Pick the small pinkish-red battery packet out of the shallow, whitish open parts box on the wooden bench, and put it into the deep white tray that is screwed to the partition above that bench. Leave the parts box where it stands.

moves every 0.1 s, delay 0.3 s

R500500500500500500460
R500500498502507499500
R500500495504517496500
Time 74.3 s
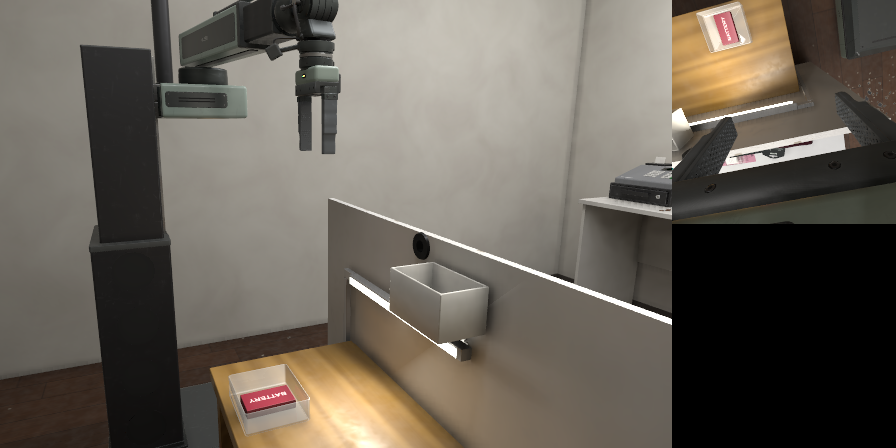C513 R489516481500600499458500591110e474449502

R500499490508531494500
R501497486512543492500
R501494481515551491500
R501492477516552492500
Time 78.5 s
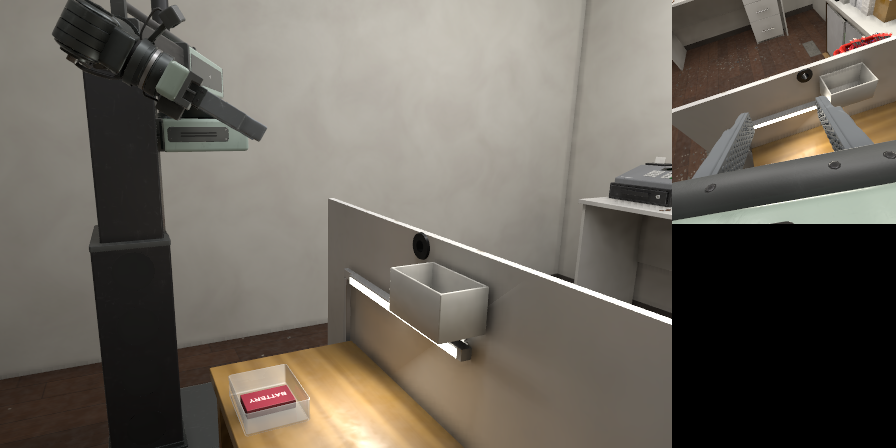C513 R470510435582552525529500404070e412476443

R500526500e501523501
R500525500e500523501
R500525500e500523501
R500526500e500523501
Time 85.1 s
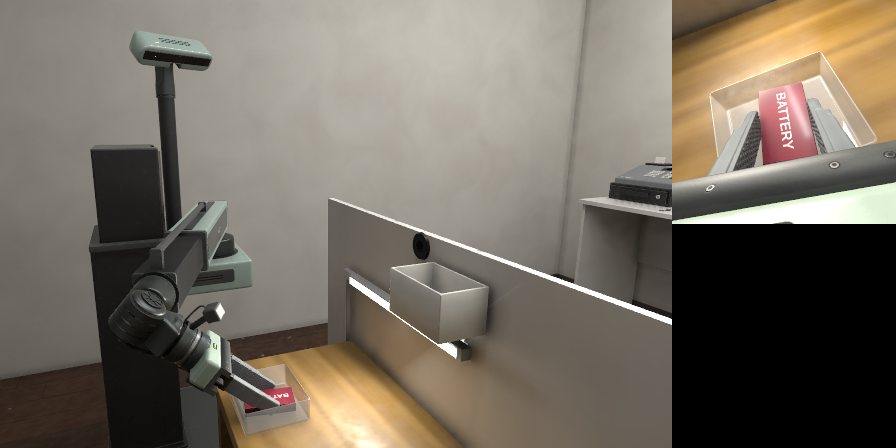C513 R473619433574565519525500403051e419576445

hold
R500498500
R500495500
R500491500e499492501
R500488500e499489501
R500484500e499485501
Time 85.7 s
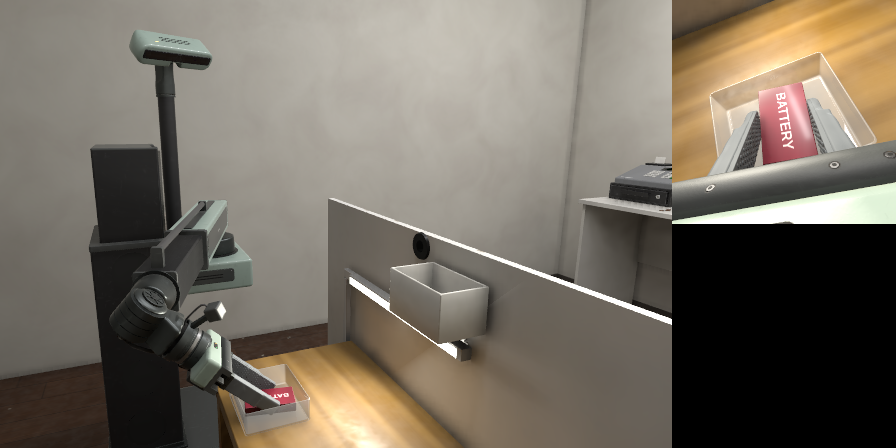C513 R473618433574565519525500403051e419575445

R500480500e499481501
R500477500e499478501
R500474500e498477501
R500472500e497477501
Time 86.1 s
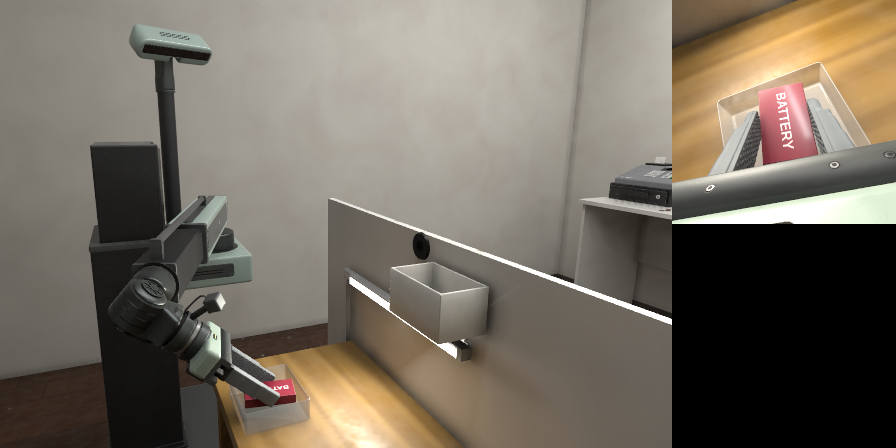C513 R473613433574565519525500403051e419568445

R500470500e497477501
R500471501e498477501
R500472501499500501500e498477501
R500474500e499477501
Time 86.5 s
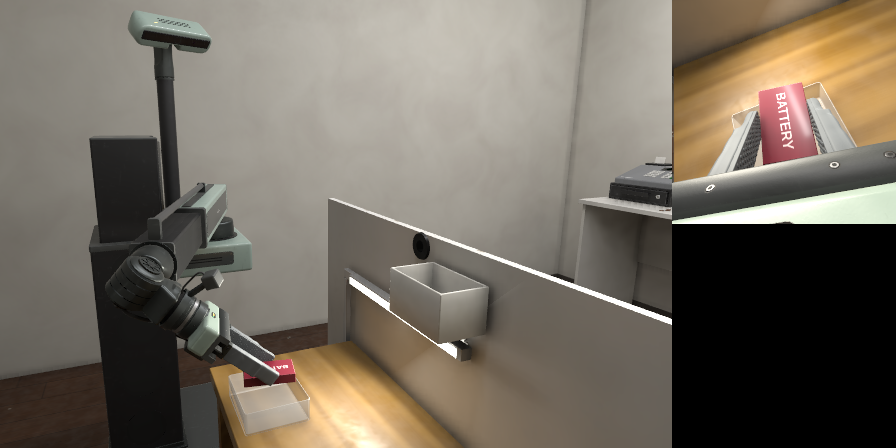C513 R473601433574564520525500403051e418558445

R500473500e499477500
R501474500e500477500
R500474500e500477500
R500474500e500477500
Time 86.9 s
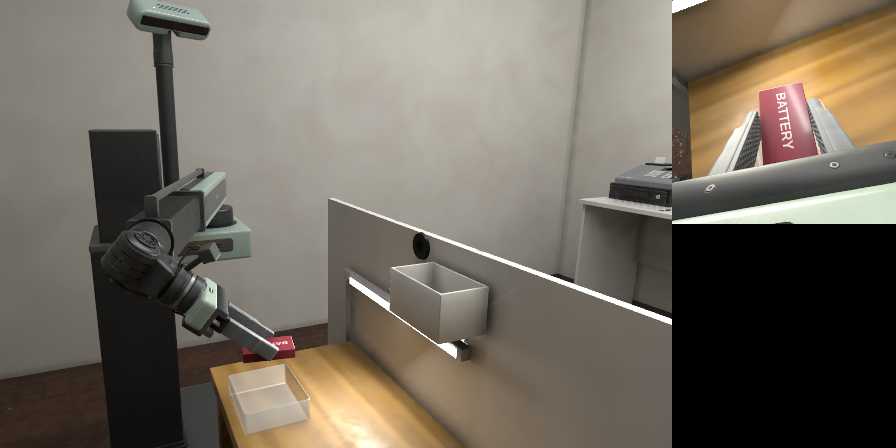C513 R472591433575563519525500403051e418548445

R500473500e499477500
R500473500e500477500
R500473500e499477500
R500473500e499477500
